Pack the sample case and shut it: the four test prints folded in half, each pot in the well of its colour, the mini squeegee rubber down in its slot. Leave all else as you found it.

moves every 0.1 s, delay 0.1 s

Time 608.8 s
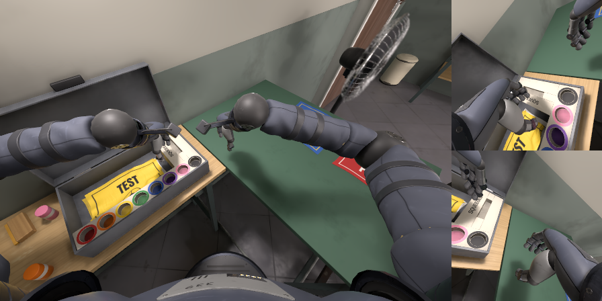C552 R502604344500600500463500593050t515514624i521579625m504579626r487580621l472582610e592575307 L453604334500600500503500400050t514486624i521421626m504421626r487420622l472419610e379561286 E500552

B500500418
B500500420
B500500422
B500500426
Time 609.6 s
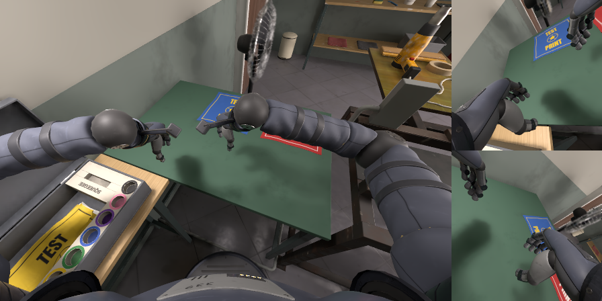C552 R502604344500600500463500593050t515514624i521579625m504579626r487580621l472582610e591575308 L453604334500600500503500400050t514486624i521421626m504421626r487420622l472419610e378561285 E500552

B500500456
B500500464
B500500472
B500500480
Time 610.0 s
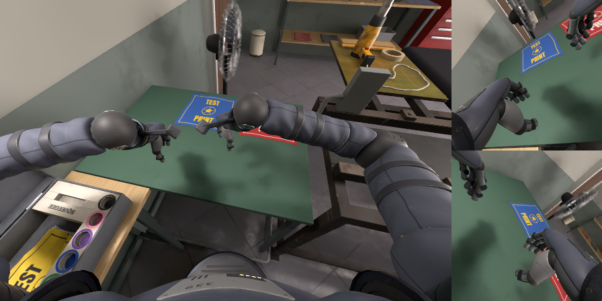C552 R501604344500600500463500593050t515514624i521579625m504579626r487580621l472582610e589575310 L452604334500600500503500400050t514486624i521421626m504421626r487420622l473419610e376561282 E500552

R499500499500499500500 L499499499 B500500489
R498500499 L498500499
hold
hold
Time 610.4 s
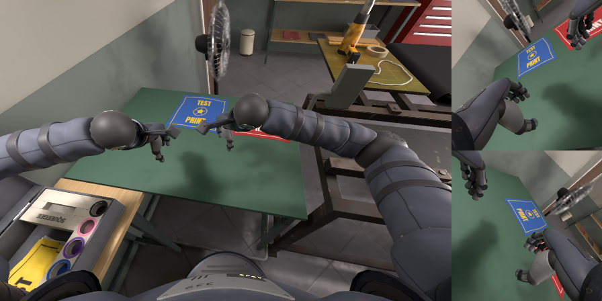C552 R501604344500600500462500593050t515514624i521579625m504579626r487580621l472582610e589575310 L452604334500600500503500400050t514486624i521421626m504421626r487420622l472419610e376561281 E500552

hold
L501499500
hold
hold
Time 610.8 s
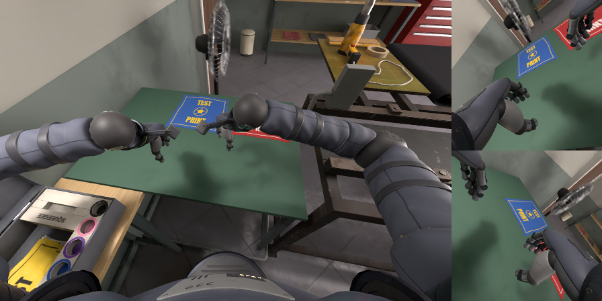C552 R501604344500600500462500593050t515514624i521579625m504579626r487580621l472582610e589575310 L452604334500600500503500400050t514486624i521421626m504421626r487420622l472419610e376561281 E500552

hold
R499501503500501500500t500501500i500499500m500499500r500496500l500496500 L499501505500501500500t501497500i500502500m500501500r500504500l500504500
R498502508500502500500t500511499i500495499m500497499 L498502511500502500500t501489499i500506499m500503499
R497504513500503500500t500504500i500497500m500496500r500497500l500499500 L497504517500503500500t500496500i500503500m500504500l500501500
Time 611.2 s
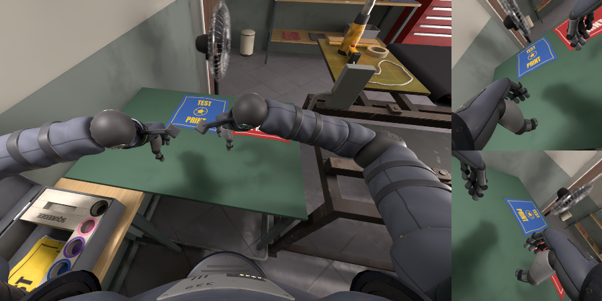C552 R501605346500600500464500593046t515516624i521578625m504578625r487577622l472579610e588575311 L452605336500600500502500400045t515483624i521423626m504422626r487423622l472422610e376561282 E500552

R496506516500504500500t500510499i500495500m500496500l500499500 L497505523500504500500t501490499i500506499m500504499l500501500
R495507520500505500500t501520495i500489498m500493498 L496507530500505500500t500503500i500499500m500501500
R494507524500505500500t500498500i500499500m501500500 L495508534500506500500t500503500i500499500
R494508526500506500500m500502500 L495508536500507500500
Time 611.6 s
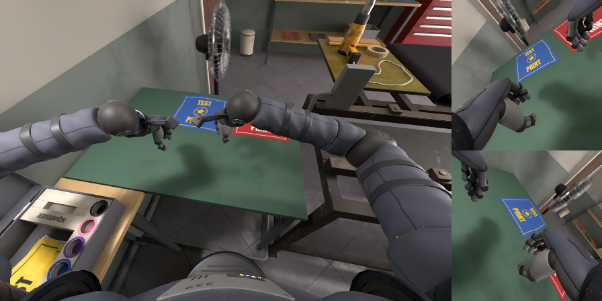C552 R499607354500600500470500595023t516532622i521569624m504572624r487576622l472578610e583576312 L450607348500600500495500400039t515479624i521426625m504425625r487424622l472422610e378562284 E500552

R493508525500506500500i500506501m500503501 L494508536501507500500
R493508525501506500500 L495508536501507500500e507500510
R494508525501506500500 L495508536500507500500
R494508525500507500500 L495507536500506500500
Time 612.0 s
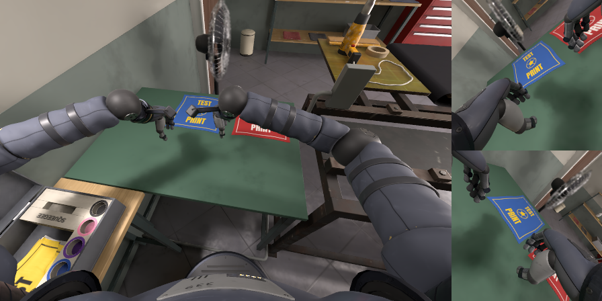C552 R496610364500600500478500597040t515519624i521575625m504575625r487576622l472578610e578576313 L448610362500600500485500401042t515481624i521425625m504425625r487424622l472422610e380563287 E500552

R494508526500507500500e483497504 L494508536501506500500
R493507526501506500500e482496504 L494508536501507500500
R493508525501506500500e481498503 L494509536501507500500
R493509525500507500500e478499503 L495509536501508500500
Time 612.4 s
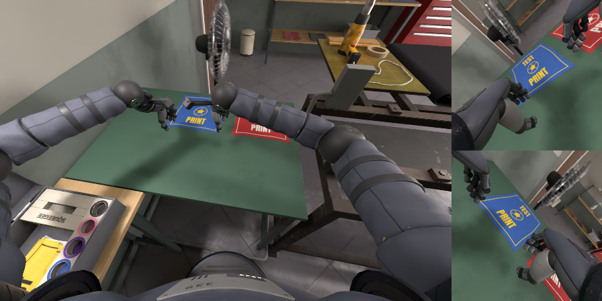C552 R493614375500600500487500599040t515519624i521575625m504575625r487576622l472578610e570576315 L446614378500600500475500403042t515481624i521425625m504425625r487424622l472422610e385564293 E500552

R494510525500508500500e477500502 L495510535500508500500
R493511525501506500500e477500501 L494511535500506500500
R493513525501504500500e477497501 L494512533501504500500
R493516523e477498500 L494516529501502500500
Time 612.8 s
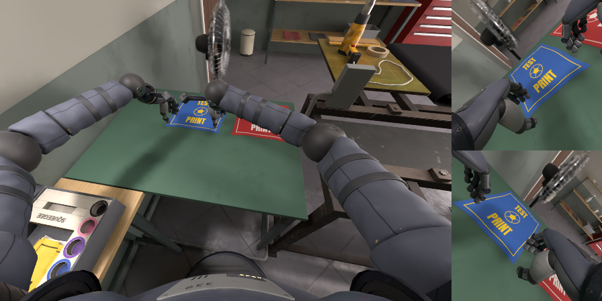C552 R490619386500600500497500600040t515519624i521575625m504575625r487576622l472578610e560575316 L443619393500600499465499406042t515481624i521425625m504425625r487424622l472422610e394565300 E500552

R493518521501501501500 L494519525501501500500
R494519518501502501500e478499499 L495519521501501500500
R495519515e479495500 L496518518
R496517512e481494500 L497517513500501500500
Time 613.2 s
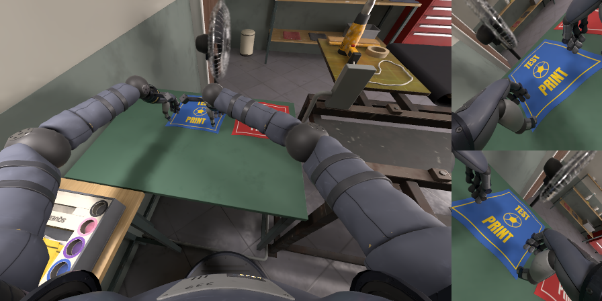C552 R487628395500600500500500600040t515519624i521575625m504575625r487576622l472578610e548574316 L441628404500600500463500407042t515481624i521425625m504425625r487424622l472422610e406570307 E500552

R497516508e484498499 L498516508
R499513504e491500499 L499513504
R500510501 L499510501
R500506500 L500506500
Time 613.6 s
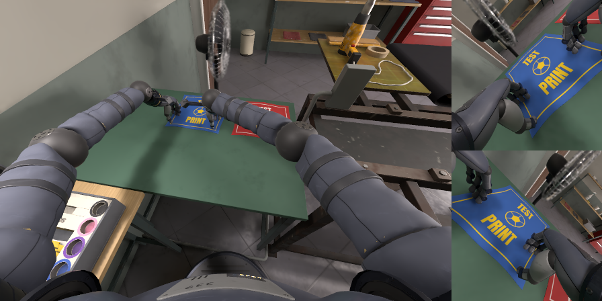C552 R487633398500600500500500600040t515519624i521575625m504575625r487576622l472578610e543573315 L440633407501600500462500407042t515481624i521425625m504425625r487424622l472422610e410572309 E500552

R500504499 L500503500
L500501500
hold
hold
R500501497 L500500497
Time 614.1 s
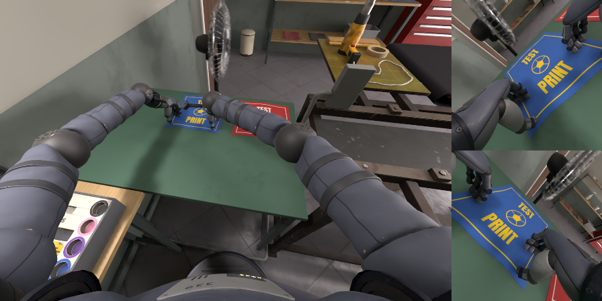C552 R486635398500600500500499600040t515519624i521575625m504575625r487576621l472578610e543574315 L440635407500600500462500407042t515481624i521425625m504425625r487424622l472422610e411573309 E500552

R500501493t500499501 L500500493
R500500488 L500500488
R500500485t500497501 L500500484500499500500
R500501482500499500500 L500500480
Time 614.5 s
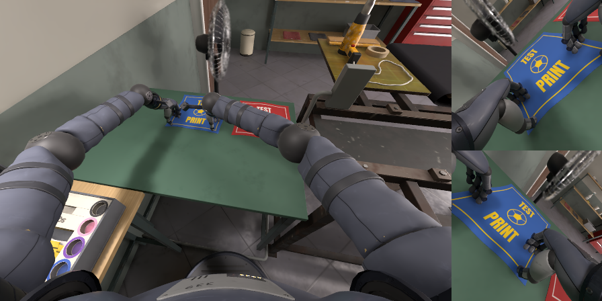C552 R486635395500600501500499600039t515521624i521575625m504575625r487576622l472578610e546575315 L440635404500600500462500407042t515481624i521425625m504424625r487424622l472422610e407573307 E500552

R500501479t500496500 L500500477500499500500
R501501477499499500500 L500500475500499500500
R501501477499498500500t499494500 L500500475500499500500m500501500
R500501477 L500500476500499500500e481496486
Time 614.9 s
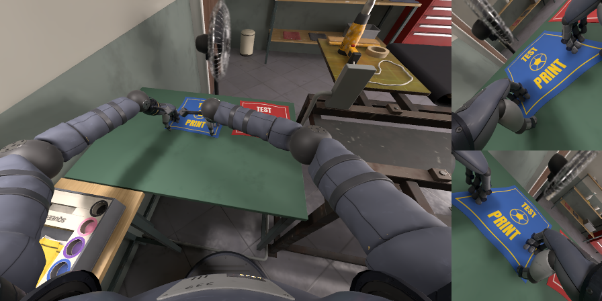C552 R486635387500600500499500600039t515521624i521575625m504575625r487576622l472578610e554577316 L440635395500600501464501407042t515481624i521425625m504424625r487424622l472422610e397573301 E500552

R500501477500499499500 L500500476499499500500
R500501478500499500500t500498500 L500500476499499500500
R500501478500499500500t500502500e512501499 L499501475499499500500
R500501477499499500500e510499500 L500501476500499500500
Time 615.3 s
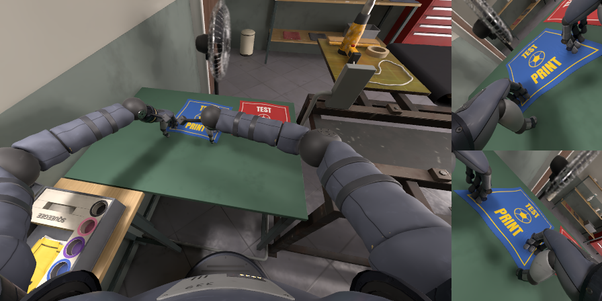C552 R486635377500600501496499600045t515516624i521575625m504577625r487576622l472578610e560579315 L440635384500600500466500406042t515482624i521424626m504425625r487424622l472422610e390572294 E500552

R500501477499498500500m500497500 L500501476500499500500
R500501477t500501500m500496500 L500501475499499500500i500502500
R500501477499499500500 L500500475499499500500
R500501477499499500500m500495499 L500501476499499500500
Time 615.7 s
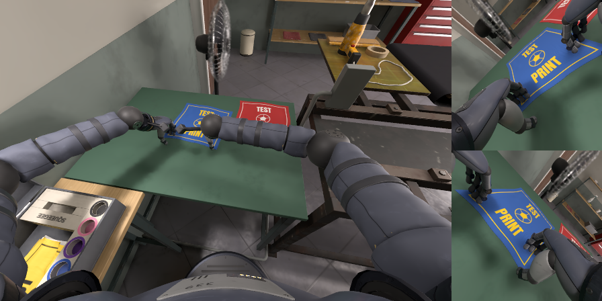C552 R486635368500600501494499600043t515518624i521575625m504578626r487576622l472578610e564580315 L440635374500600501467501405043t515482624i521423626m504425625r487424622l472422610e383572288 E500552

R500501478499499500500 L500501477500499500500
R500501480m501496499 L500501479500499500500i500503499
R500501484500499500500 L500501482499499500500
R500501489 L499501487
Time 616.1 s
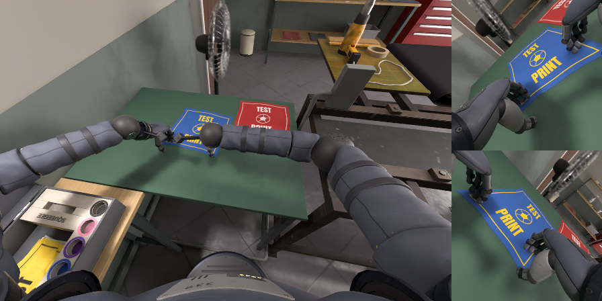C552 R486635358500600500493500600041t515519624i521575625m504575625r487576622l472578610e567582314 L440635364500600501469501405042t515482624i521424626m504425625r487424622l472422610e379572282 E500552

R500501492m500498500 L500500491
R500501495m500501500 L500500495m500501500
Rm499502500 Li500499500
Rt500498500m499502500
